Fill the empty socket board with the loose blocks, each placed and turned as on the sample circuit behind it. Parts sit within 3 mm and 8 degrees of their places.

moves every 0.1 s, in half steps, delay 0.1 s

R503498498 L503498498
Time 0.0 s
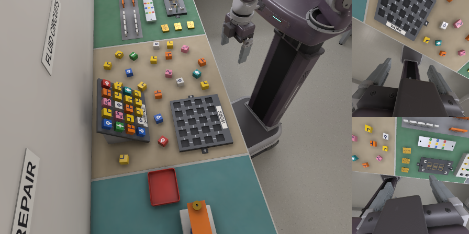C557 R494636542500600500455500589094e544533523 L547653416499600500454500589094e584536421

B502503499
B509510496
B518520491
L500502491 B527529487
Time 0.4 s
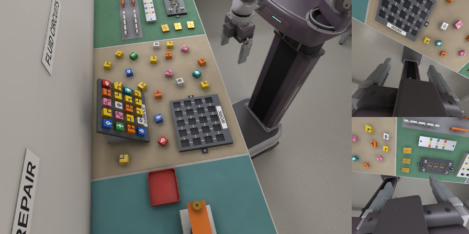C557 R495636541500600500455500589094e543533521 L547652415499600499455500589094e583536419

B534538484
B539543482
R498498497 B543547480
B545548479
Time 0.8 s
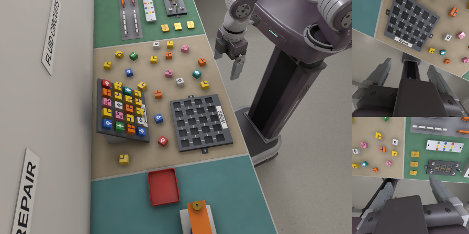C557 R492636523500600500460500591094e541533505 L538653395499600500459500591094e575536401

B543546479
B540543480
B535538483
B529532487
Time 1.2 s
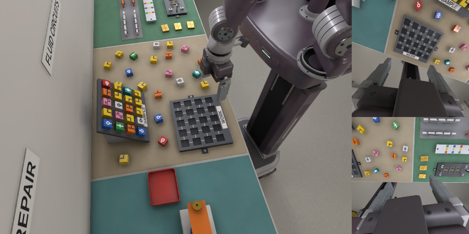C557 R487636506501600500465500594094e535533484 L525653375499600500465500594094e563536378

B520523491
B511512495
hold
hold
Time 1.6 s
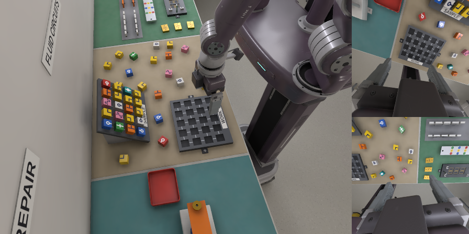C557 R485635497501600501467500595094e532533473 L520653365499600501467499594094e557536367

hold
hold
hold
hold
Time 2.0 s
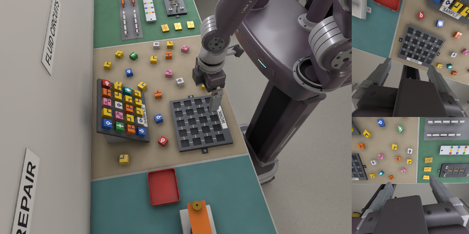C557 R486636499500600500467500595094e531533473 L521652368499600500467500594094e557536367

hold
hold
hold
R503502501 L503502501
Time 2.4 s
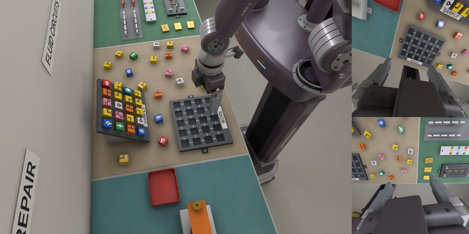C557 R486636499501600500467500595094e531533473 L520653367499600500467500594094e557536367

R503510498e500512500 L503512498e500514500
R502524496e502528499 L502526496e502528499
R502538496e502542499 L502538496e502540499
R502548499e498546501 L502548499e496546500
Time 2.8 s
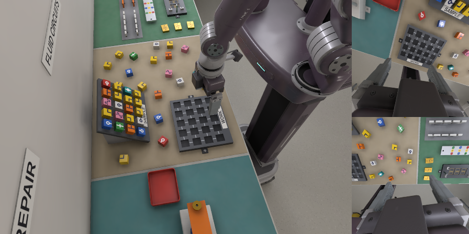C557 R486640499501600500467500595094e531536473 L521657367499600500467500594094e557539367

R502554499e495548503 L503554501e491550500
R502548499e497546502 L503550501e496548500
R503540498e500544500 L503542498e500544500
R503538498e502542499 L503538498e502542499
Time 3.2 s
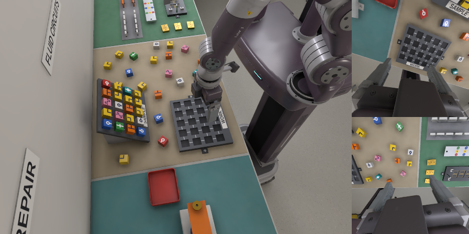C557 R485651499501600500467500595094e530546473 L520668367499600500467500594094e555549367

R503540498e500542500 L503542498e500544500
R503540498e500542500 L502542499e500544500
R503540501e500542500 L502540499e500542500
R503538501e500542500 L502538499e502540499
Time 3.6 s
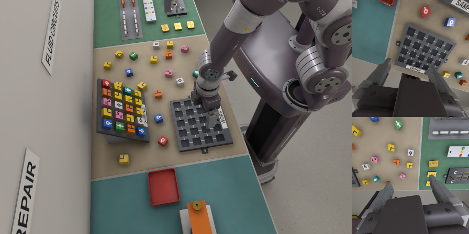C557 R486660499501600500467500595094e531555473 L520677367499600500467500594094e555558367

R502538499e500542500 L502540499e500542500
R503538498e502542499 L503538498e502542499
R503530498e505538497 L503530498e509536500
R503516498e507526496 L503516498e509524500
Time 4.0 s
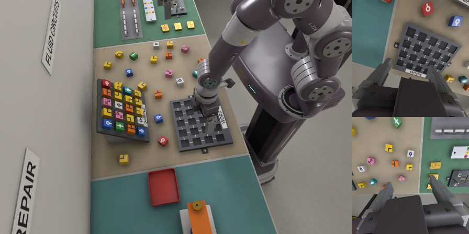C557 R486668499501600500467500595094e531564473 L521685367499600500467500594094e556567367

hold
hold
R502498499 L502500499
hold
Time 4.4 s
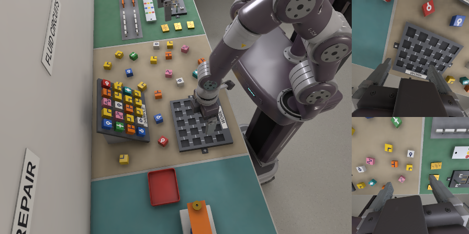C557 R486669499500600500467500595094e532567473 L521686367499600500467500594094e557570367

hold
R501504481500500500460 L503498485500494500500
R501510458500500500460 L503494468500488500500
R500520427500498500470 L506490446500480500500
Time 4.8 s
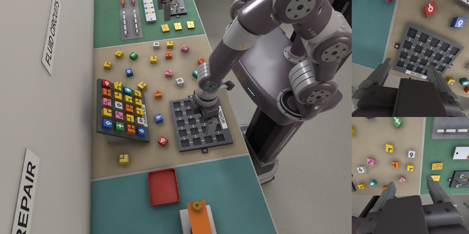C557 R485670496501600500467500595065e531567472 L521686365499600500464500593094e557570366

R496528401 L511488427500472500500
R496532387500498500500 L517488417500468500500
R496534387498496501500 L520488417500468500500
R497534389 L523486420498468501500
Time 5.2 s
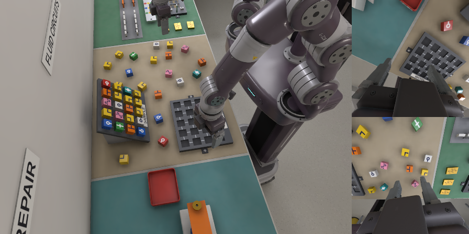C557 R484676476501600501466499594050e529568465 L523684350499600501446499584094e559568359

R497534389498498501500 L528486420497468499500
R495532390498498501500 L534488423499468498500
R496534387 L539490423499468498500
R496534387498498501500 L543490427497468499500
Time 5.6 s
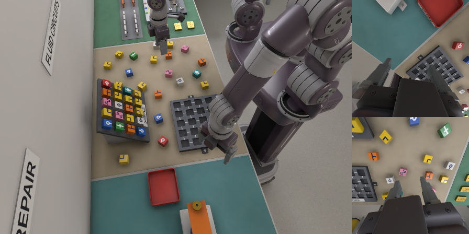C557 R482684453501600501464499593050e524570455 L528681334499600501428499570094e564567352

R496534387498496501500 L547490429497468499500
R495532390 L552490434499468498500
R497534389 L556490436499468498500
R496534387496498500500 L559492438499468498500
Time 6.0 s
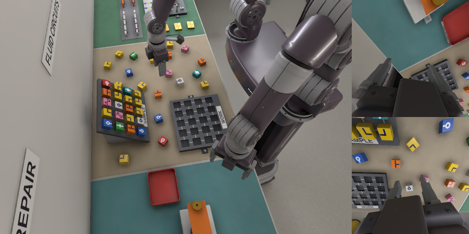C557 R481691430500600501463499593050e519576443 L538679319499600501414499551094e569566346

R494534388496496500500 L563494441499468498500
R494534388498496501500 L565494444499466498500
R495532390 L568494450499468498500
R494524393498498501500 L569496456499468498500
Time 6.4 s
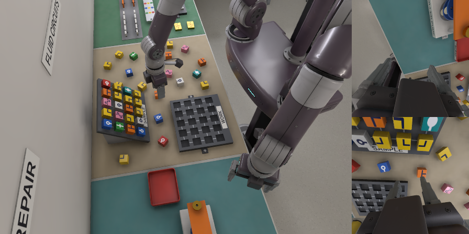C557 R479698407500600501461499592050e515584428 L551678307499600501404499529094e575566341

R495516399 L568496461499470498500
R496520424497498502500 L552496475499478498500
R496524452 L534498487499486498500
R498518480497498499500 L517498497
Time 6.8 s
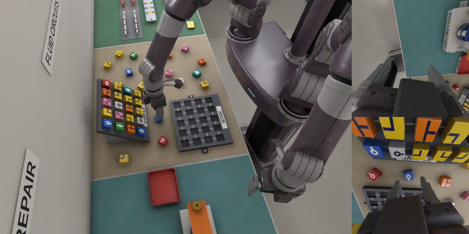C557 R478703388500600501460499592050e514592416 L563678299499600501401499511094e581566338

hold
R501500502
hold
hold
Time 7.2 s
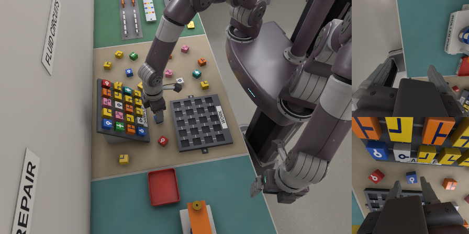C557 R478705387500600500459500591050e513595414 L564678299500600501400500510094e582566337

hold
hold
R500496504
L502496503
hold
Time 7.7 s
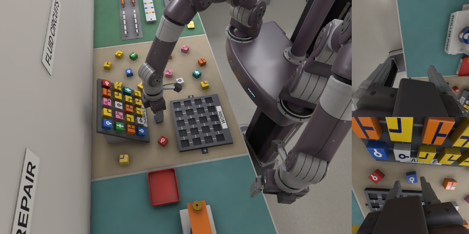C557 R478705387500600500459500591050e513594415 L564678299500600501400500510094e582566337

L502498503
hold
R502512503500500500492
R504534507
R503546510
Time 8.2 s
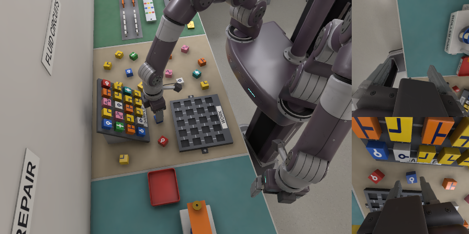C557 R478705387500600500459500591042e513595414 L564678299500600501400500510094e582566338

R502540508
R502526503
hold
hold
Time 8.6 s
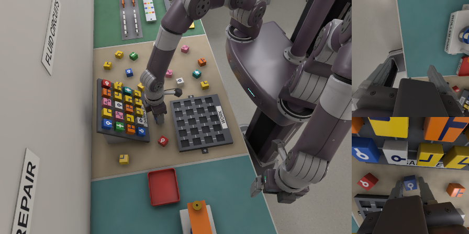C557 R478714388500600500459500591042e510600413 L564678299500600501400500510094e582566338

hold
R501498502500502500460
R499500503500502500460
R501500502498500501469
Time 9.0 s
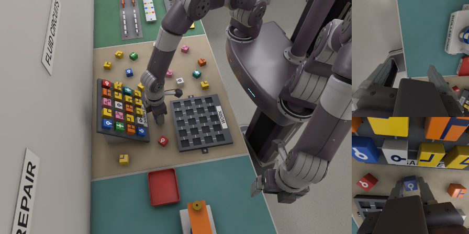C557 R478714388500600500460500592031e510600413 L564678299500600501400500510094e582566338

hold
R502484503
R502458503
R507440496500502500500
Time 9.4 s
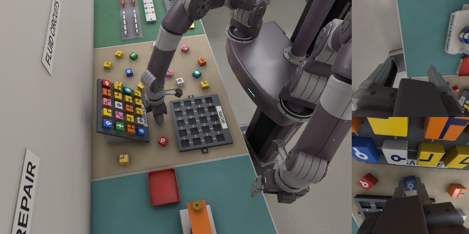C557 R478713388500600500460500592029e511600413 L564678299500600501400500510094e582566338

R518434483502504499500
R535448464502508499500
R554468441500514500500
R567486427500518500500
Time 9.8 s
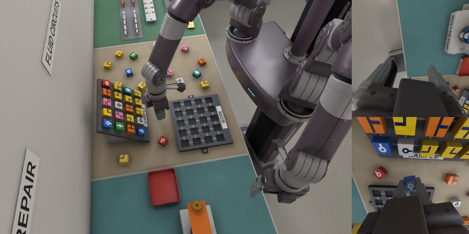C557 R482701384500600500463500593029e516592414 L564678299500600501400500510094e582566338

R570494425499518498500
R570500425499518498500
R569506428497518499500
R559514438497516499500
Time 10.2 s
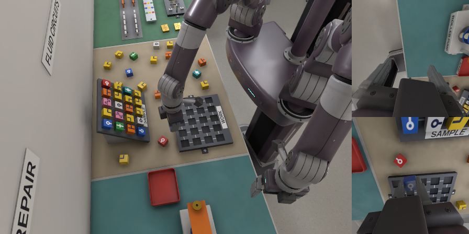C557 R496700368500600501475499597029e525592405 L564678299500600501400500510094e582566338

R541524458497512499500
R521522476
R509512492
hold
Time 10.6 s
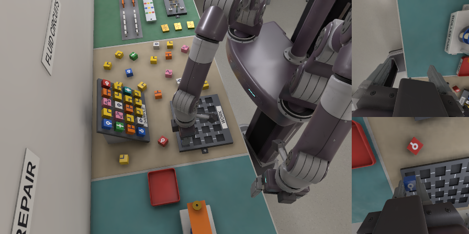C557 R504704358500600500484500599029e530596399 L564678299500600501400500510094e582566338

R502498503500500500500
hold
hold
R499518505
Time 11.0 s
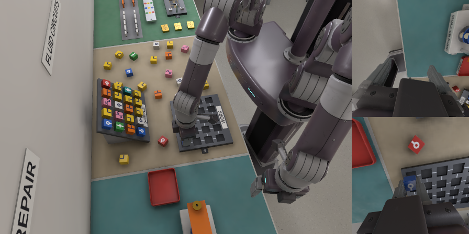C557 R505704358500600500484500599029e530596398 L564678299500600501400500510094e582566338

R498534508500502500500
R500534507
R500522504
R502516503
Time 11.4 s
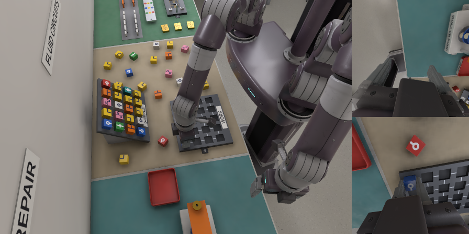C557 R504710359500600500485500599029e528600397 L564678299500600501400500510094e582566338

R502512503
R499510503
hold
R501502502
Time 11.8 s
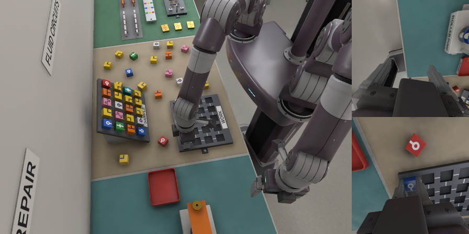C557 R504712359500600500484500599029e528601396 L564678299500600501400500510094e582566338

hold
R501502502500500500510
R501502502500500500506
hold
hold
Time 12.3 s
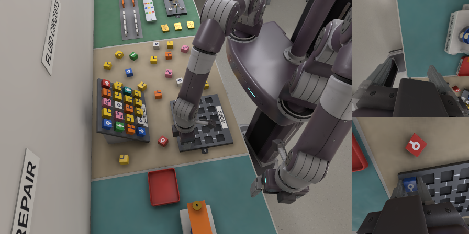C557 R504713359500600501484499599035e528602396 L564678299500600501400500510094e582566338

hold
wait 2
R501472502
R501448506498502501500
R508440523498512501500
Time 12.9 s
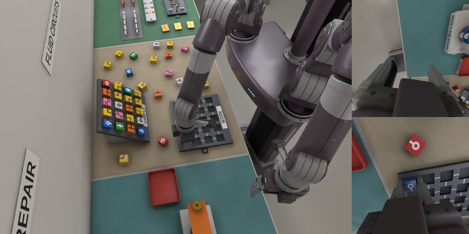C557 R504711359500600500484500599035e528600397 L564678299500600501400500510094e582566338

R515450547500524500515
R525468580502542499500
R532486608502560499500
R536498624502568499500
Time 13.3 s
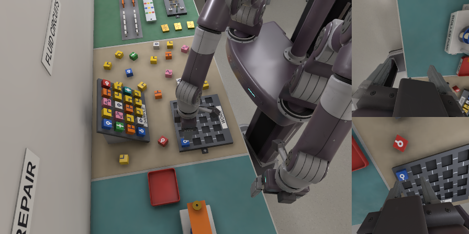C557 R507701368500600500501500600050e531589404 L564678299500600501400500510094e582566338

R540500627500570500500
R540500627500570500500
R538498628502570499500e502466552 Le501500502
R538498628502570499500
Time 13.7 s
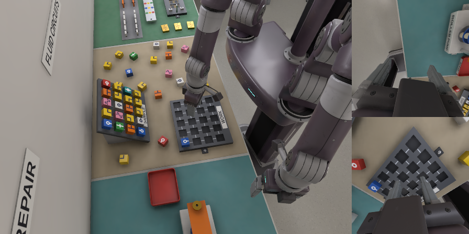C557 R515701393499600499549501587050e534580416 L564678299500600501400500510094e582566338

R538500628502570499500
R539504625502568499500e500488560
R536508615502564499500e502498561 Le500498500
R528518590502550499500
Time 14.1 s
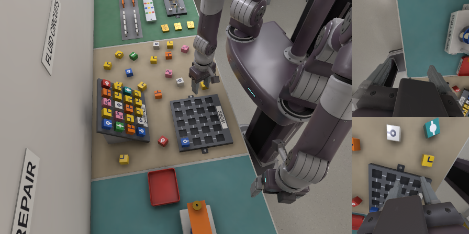C557 R523701418500600499584501554050e534575428 L564678299500600501400500510094e582566338

R517524557502530499500
R509520527502514499500
hold
hold
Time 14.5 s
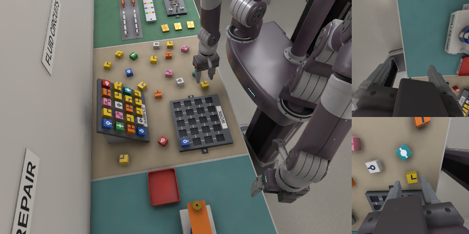C557 R527705432500600500595500530050e531578434 L564678299500600501400500510094e582566337

hold
R507522500498502501492
R511542499
R509544500500502500500
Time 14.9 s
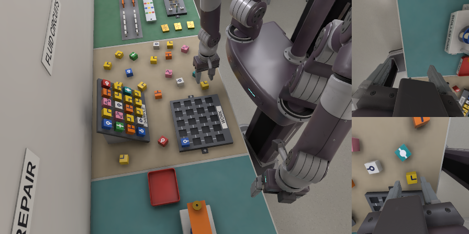C557 R528707431500600500596500530050e530580432 L564678299500600501400500510094e582566338

R503532501
R501518502
hold
R501500502
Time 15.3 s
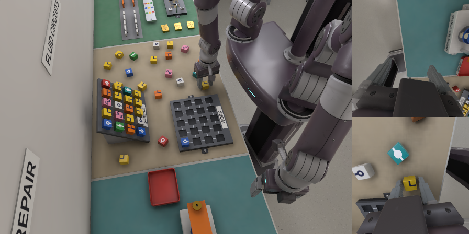C557 R529714431500600500596500529042e525587428 L564678299500600501400500510094e582566338

R501498502500500500460
R501498502500500500460
R501498502500500500490
R501500502500500500490
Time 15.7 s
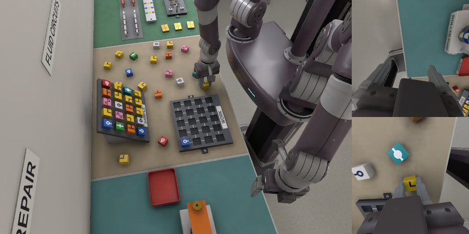C557 R529714431500600500596500529029e525587428 L564678299500600501400500510094e582566338

R501496502500500500490
R501472502
R499446498
R493436483500502500500
R486442464
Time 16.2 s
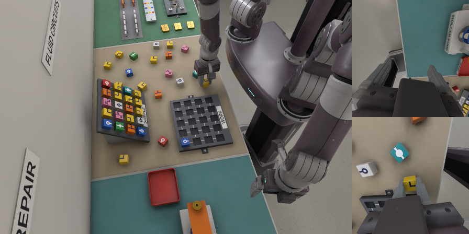C557 R529709431500600500596500529029e529582431 L564678299500600501400500510094e582566337

R475460436499504498500e536474498 Le499500498
R461478412499506498500e523494480
R456488399500506500500e507508464
R458496395498506501500e493516451
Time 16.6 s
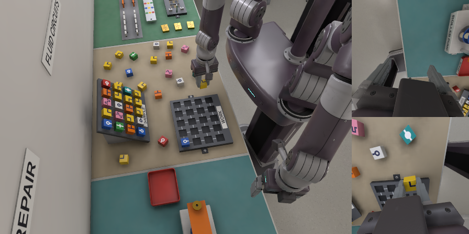C557 R523700419500600500597500526029e536575430 L564678299500600501400500510094e582566337

R458498395498506501500e487522450
R458498398497506499500e486524451
R458498398497506499500e484528452
R458500398498506501500e484532452
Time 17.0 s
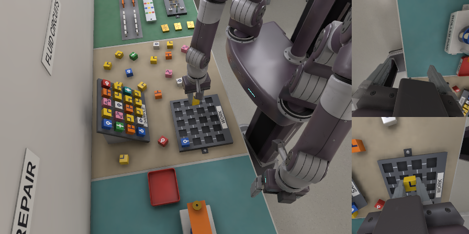C557 R514699397500600501598500522029e534579419 L564678299500600501400500510094e582565337

R459504399498508501500e483538450
R461510407e481544451
R471520429497504502500e483542459
R481526455e487538473 Le499500498
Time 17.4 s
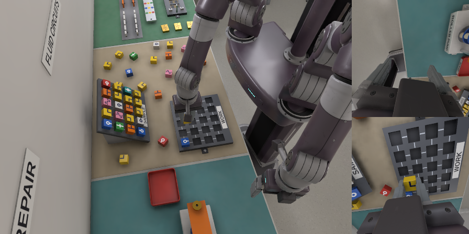C557 R505700376500600501599499517029e530587409 L564678299500600501400500510094e582566337

R491518480498502501500
hold
hold
hold
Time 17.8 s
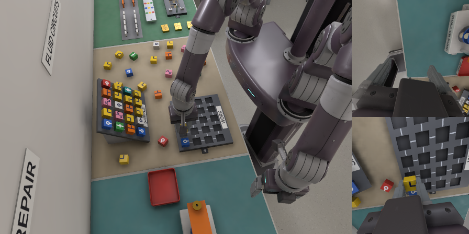C557 R503704370500600501599500516029e528592405 L564678299500600501400500510094e582565337

R502518503
R500536504
R500536504
R502522503
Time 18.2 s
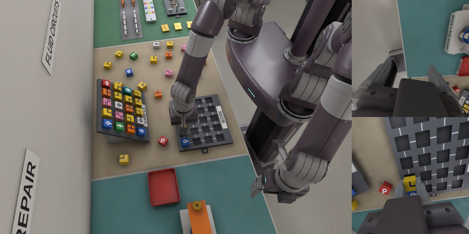C557 R503708370500600501599500516029e527595404 L564678299500600501400500510094e582565337

R501514502
R502512503
hold
hold
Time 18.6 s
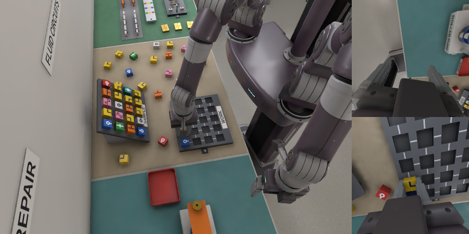C557 R503712370500600500599500516029e526598402 L564678299500600501400500510094e582565337

hold
R501504502499500498510
R501504502499500498506
hold
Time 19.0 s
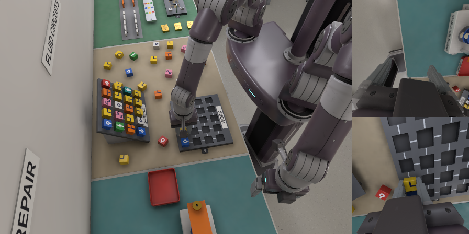C557 R503712370500600500599500516039e526598402 L564678299500600501400500510094e582565337

hold
R502482503
R502458503
R502444512498502501500
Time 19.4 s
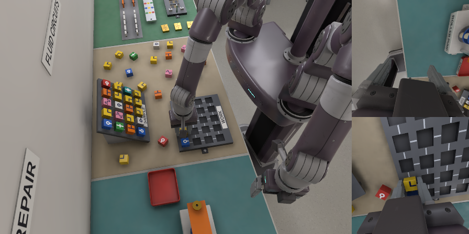C557 R503711370500600500599500516035e526598403 L564678299500600501400500510094e582565337

R502444529500506500500
R501458555500510500515
R502478584500514500500
R504494604500516500500
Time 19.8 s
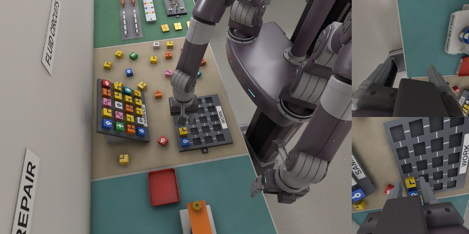C557 R503701378500600499599500511050e529588409 L564678299500600501400500510094e582565337

R505500610502518499500
R505500610502518499500
R505500610503518501500
R505500610503518501500
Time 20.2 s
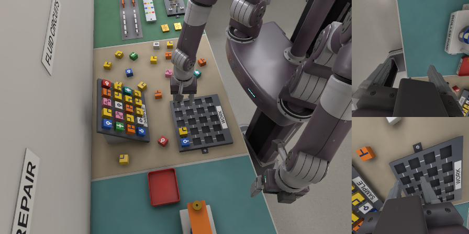C557 R504701400500600499600500498050e528582421 L564678299500600501400500510094e582566337

R506500612502518499500
R506500612502518499500
R505500610503518501500
R503500611501518502500
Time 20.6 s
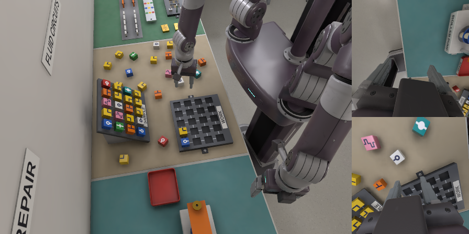C557 R505701423500600499599499485050e526578433 L564678299500600501400500510094e582566337

R506500612503518501500
R506500612502518499500
R506500612502518499500
R504500613503518501500
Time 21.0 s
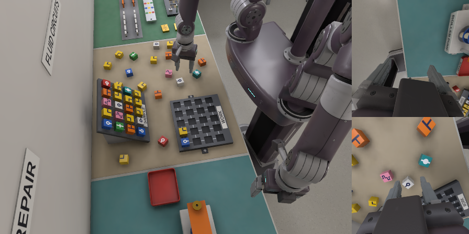C557 R507701445500600499596499472050e525577447 L564678299500600501400500510094e582566337

R504500613503518501500
R504500613503518501500
R504500613503518501500
R505502610502518499500
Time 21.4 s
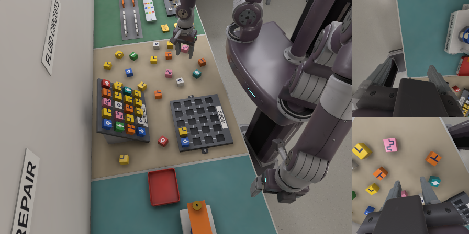C557 R508701468500600499592500460050e525576463 L564678299500600501400500510094e582566337

R506504607502518499500
R504512592504514500500
R503524565504510500500
R502524536
